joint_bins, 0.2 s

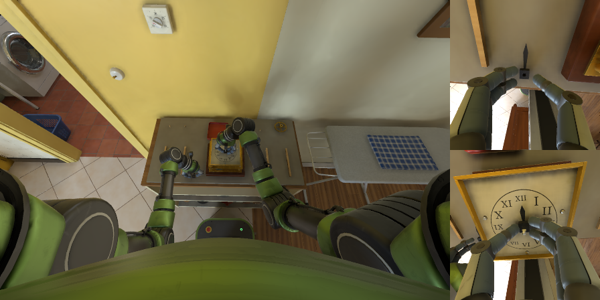R joints -19 10 90 37 -85 112, 504 -4 144, 0 0 -100, -2 -100 0, 15, tips 0 -18 146, 12 14 147, -12 14 147. L joints 3 -7 93 38 -90 83, 405 175 43, -1 3 -100, -4 -100 -3, 24, tips 0 21 146, 12 -19 146, -12 -20 147. Torso joints 818. Base. Head 0 63. Camera 96 0 953, 45 0 -89, 0 -100 0

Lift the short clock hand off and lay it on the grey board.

128 128 135 128 122 133 0 128 130 127 128 127 127 128 128 128 128 128 128 128 128 128 48 128 128 128 128 128 128 128 128 128 128 128 128 128 128 128
